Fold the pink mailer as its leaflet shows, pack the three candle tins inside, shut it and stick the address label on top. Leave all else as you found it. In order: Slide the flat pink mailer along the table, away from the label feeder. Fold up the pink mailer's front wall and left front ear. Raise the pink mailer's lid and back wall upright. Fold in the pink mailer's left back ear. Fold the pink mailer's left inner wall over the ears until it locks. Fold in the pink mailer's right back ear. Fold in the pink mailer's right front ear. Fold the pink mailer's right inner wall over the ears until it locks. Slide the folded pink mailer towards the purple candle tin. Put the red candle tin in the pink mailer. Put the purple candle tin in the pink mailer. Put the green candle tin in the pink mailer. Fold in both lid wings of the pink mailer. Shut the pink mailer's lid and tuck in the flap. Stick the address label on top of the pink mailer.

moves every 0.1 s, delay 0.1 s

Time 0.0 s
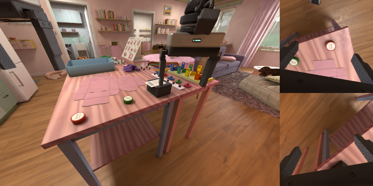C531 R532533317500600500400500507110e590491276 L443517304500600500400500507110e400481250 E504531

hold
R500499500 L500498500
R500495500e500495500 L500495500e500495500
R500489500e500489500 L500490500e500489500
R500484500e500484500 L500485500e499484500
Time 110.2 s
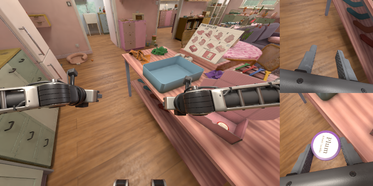C545 R539595325500580560600500500054e610537287 L446590334503574568600500495040e379538268 E500545

L500500501 B524498421
B524498419
B524498419
B524498420
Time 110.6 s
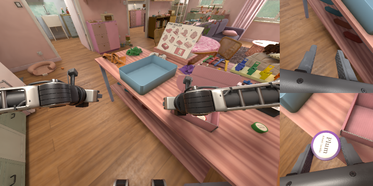C545 R539595325500580560600500500054e610537287 L446590334503574568600500495040e379538268 E500545

B524499422
B523499424
B522498427
B521498430
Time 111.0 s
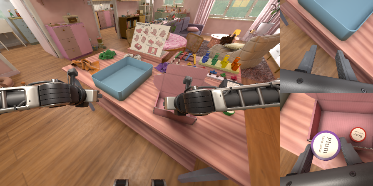C545 R539595325500580560600500500054e610537287 L446590334503574568600500495040e379538268 E500545

B520499435
B518499441
B516499447
L500500499 B514500453
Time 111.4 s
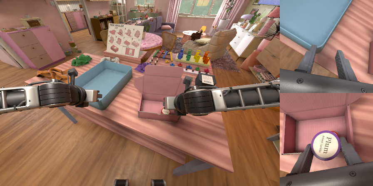C545 R539595325500580560600500500054e610537287 L446590334503574568600500495040e379538268 E500545

B512500460
B510500468
B508500476
R499500500 B505500483
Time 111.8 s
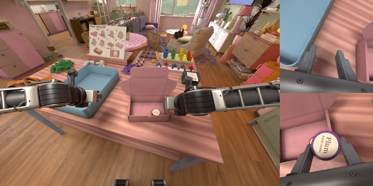C545 R539595325500580560600500500054e610537287 L446590334503574568600500495040e379538267 E500545

L498500499 B502500491
hold
hold
hold
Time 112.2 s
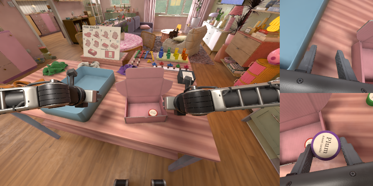C545 R539595325500580560600500500054e610537288 L445590334503574568600501495040e379538267 E500545

hold
R481508509499496500500
R461516518497492499500
R453519519497490499500
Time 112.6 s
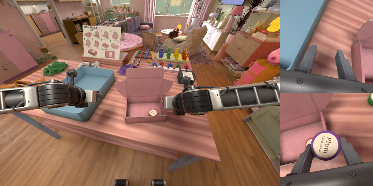C545 R536596327498580559600500503054e607538290 L445590334503574568600501495040e378538267 E500545

R452519516497490500500
R452518515497489500500
R452519514498489500500
R454521514498490500500
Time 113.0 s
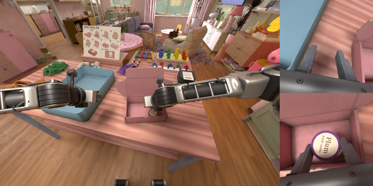C545 R515605334491584554598499518054e590542301 L445590334503574568600501495040e379538267 E500545

R460525514498491500500
R475535514
R489543513
R497533509
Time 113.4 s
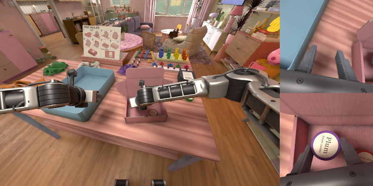C545 R498617341485585550596500529054e575549306 L445590334503574568600500495040e379538267 E500545

R500519506
R500512504
R500510504
R500506502
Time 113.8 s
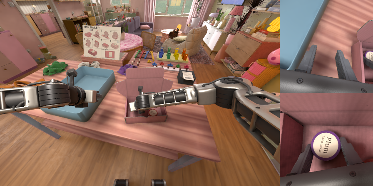C545 R497628344485585551596500529054e572555305 L445590334503574568600500495040e379538267 E500545

R500502500500500500514
hold
hold
hold
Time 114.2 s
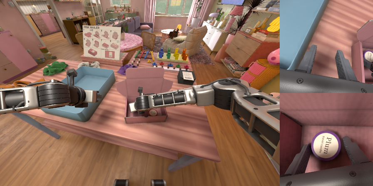C545 R497629344484585551596500529068e571556305 L445590334503574568600500495040e379538267 E500545

R501496499
R503474492
R507454487
R522456491500503500500e525470500
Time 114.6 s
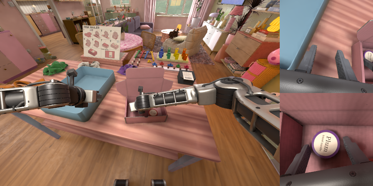C545 R497624343484585551596500529068e573553305 L445590334503574568600500495040e379538267 E500545

R540469499500506500504e536476493
R553481507500509500500
R560490510500510500500
R562494511500511500500
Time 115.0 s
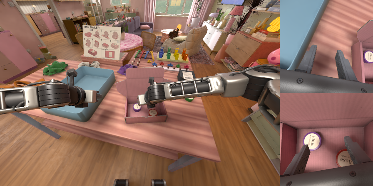C545 R513610342489585552598500521072e588543302 L445590334503574568600500495040e379538267 E500545

R563497511500511500505
R563499511501511500500
R562503510501511500500
R561508512500511500500
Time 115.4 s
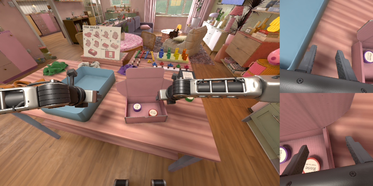C545 R541608347497584554600500505077e606541291 L445590334503574568600500495040e379538267 E500545

R561512514500511500505
R560514516501511499500e516498481
R559516517501511499500
R558516520501511499500
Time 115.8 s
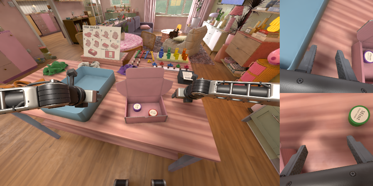C545 R568613353506584554599500488082e616540280 L445590334503574568600500495040e379538267 E500545

R555515519501510499500
R533508511501506500500
R510502503501502500503
R500500500
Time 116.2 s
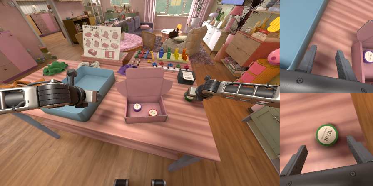C545 R589619360514583554597500475082e618542276 L445590334503574568600500495040e379538267 E500545

hold
hold
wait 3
R499500501
hold
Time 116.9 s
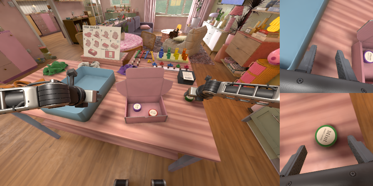C545 R589619360514583554597500475085e618542276 L445590334503574568600500495040e379538267 E500545

R499499500
hold
hold
R502511506500500500497
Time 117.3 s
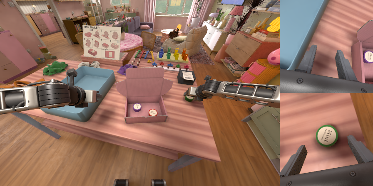C545 R589618360514583554597500475085e618542277 L445590334503574568600500495040e379538267 E500545

R504522513500500500495
R505527515
R504524514500500500490
R502514508
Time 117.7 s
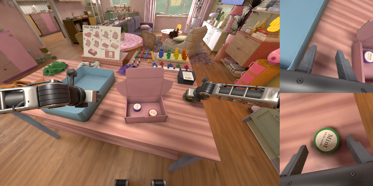C545 R590626365514583554597500475080e615545280 L445590334503574568600500495040e379538267 E500545

R501504502500500500474
R500500500
hold
hold
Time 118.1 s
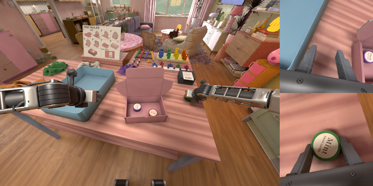C545 R591630367514583554597500475054e613547282 L445590334503574568600500495040e379538267 E500545

R498497498
R487481491500499500500
R473466482499498500500
R459466476498497500500
R450474474498496500500e498487505
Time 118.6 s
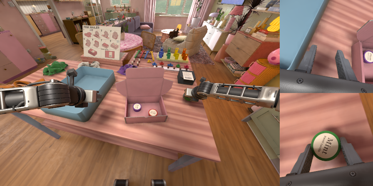C545 R585622363513583554597500476054e615544280 L445590334503574568600500495040e379538267 E500545

R446478474498495500500e493491510
R444478475497494501500e489493514
R442478477498494501500
R442479481499495500500
